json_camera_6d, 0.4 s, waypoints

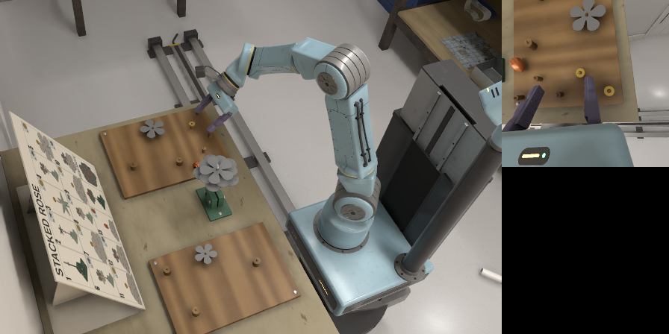R -138 -156 1512, -72 65 24, -48 -72 50, 66. Camera 1166, 11 -60 -79
{"arm": {"position": [-0.138, -0.156, 1.512], "rotation": [-0.499, -0.247, -0.831, -0.477, -0.723, 0.500], "gripper": 0.066}}

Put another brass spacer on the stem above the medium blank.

{"arm": {"position": [-0.152, -0.142, 1.517], "rotation": [-0.498, -0.246, -0.832, -0.477, -0.723, 0.499], "gripper": 0.026}}
